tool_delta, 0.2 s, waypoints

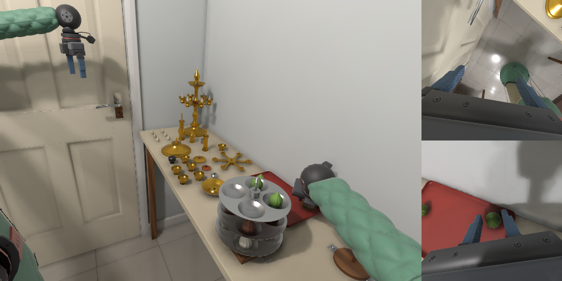R 372 486 638, 29 76 57, 89 0 -46, 40. L -557 163 998, 0 100 0, 73 0 -68, 110. Base. Camera 521, 3 40 91, 100 -6 0

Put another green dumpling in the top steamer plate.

R496500504500500500500 L500500500500500500500
